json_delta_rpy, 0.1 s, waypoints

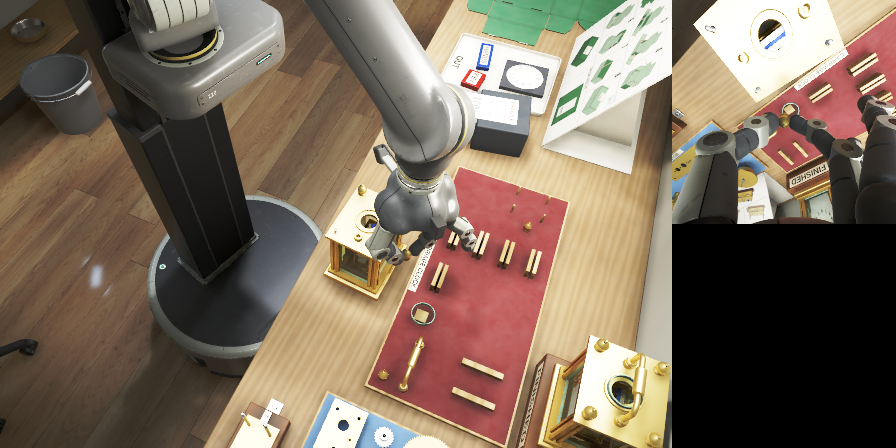R 592 -18 175, 2 0 -100, 39 92 1, 11, tips 0 -18 176, 30 95 176, 0 16 178, -30 95 176. Base. Camera 799 -410 885, -38 41 -83, 75 66 -1

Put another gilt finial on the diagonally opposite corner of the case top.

{"arm": {"position": {"x": -33.4, "y": -11.5, "z": 16.9}, "rotation": {"roll": 0.1, "pitch": 0.7, "yaw": 6.0}, "grip": 0.00, "thumb": {"thumb_x": 0.0, "thumb_y": 7.6, "thumb_z": -2.7}, "index": {"index_x": 0.0, "index_y": -0.4, "index_z": 0.2}, "middle": {"middle_x": 0.0, "middle_y": -10.4, "middle_z": -4.5}, "ring": {"ring_x": 0.0, "ring_y": -0.4, "ring_z": 0.2}}, "base": {"forward": 0.4, "left": 0.0, "turn_left": 0.0}}
